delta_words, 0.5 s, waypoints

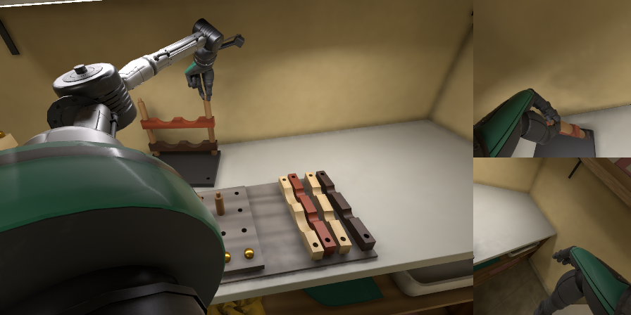R 408 187 79, 0 100 0, 82 0 57, 96, tips 15 -12 123, 21 106 124, 4 106 125, -13 107 122, -28 104 102. L -118 262 749, -2 100 3, 49 3 -87, 3, tips 16 -34 124, 23 -49 125, 6 -54 125, -10 -42 59, -22 -41 54. Base. Head 56 33. Camera 520, -3 57 82, 100 6 0

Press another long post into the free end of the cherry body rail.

R near 1 tipaway 0 L up 4 near 1 tipaway 0 close 3t500492498i499502499m500504499r500500501l500500500 B500500500
